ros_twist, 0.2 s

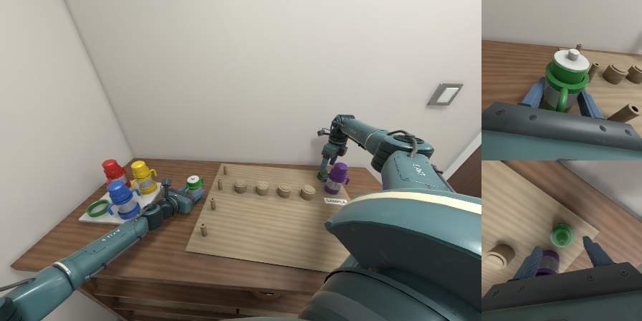R 369 -726 902, 0 0 -100, 6 -100 0, 78. L 611 -173 863, 50 -81 -30, -86 -52 -1, 57. Base. Head -35 34. Camera 102 -51 1339, 68 -47 -56, -57 -82 0

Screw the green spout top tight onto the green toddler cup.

right_twist: {linear: {x: -0.001, y: -0.003, z: -0.001}, angular: {x: 0.00, y: 0.00, z: 0.00}}
right_gripper: {position: 0.078}
left_twist: {linear: {x: 0.000, y: 0.000, z: 0.000}, angular: {x: 0.00, y: 0.00, z: 0.00}}
left_gripper: {position: 0.048}
cmd_vel: {linear: {x: 0.000, y: 0.000}, angular: {z: 0.00}}
head: {pan: 0.00, tilt: 0.00}
